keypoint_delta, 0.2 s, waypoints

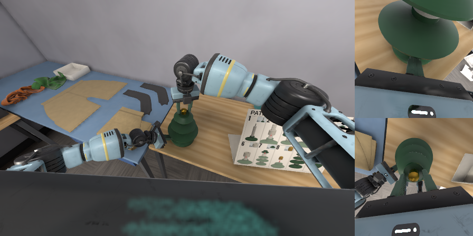R 32 399 403, 0 100 2, 98 0 21, 43. L -31 602 376, 75 56 35, 42 0 -91, 0. Base. Head 3 49. Camera 1432, 0 75 66, 100 0 0

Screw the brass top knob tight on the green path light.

R500501501511499475489499525 L501506500498504500498504500 B500500500
